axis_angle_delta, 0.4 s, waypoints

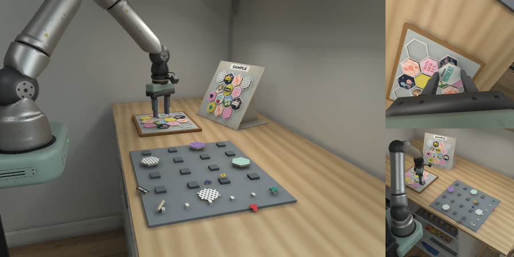R 484 236 895, 0 0 -100, -85 -52 0, 49. Camera 264 -940 1230, 27 91 -32, 96 -29 0

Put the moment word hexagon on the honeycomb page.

position: 0.3 9.8 -1.5; rotation: -0.10 -0.16 0.98 1.6; gripper: 4.3
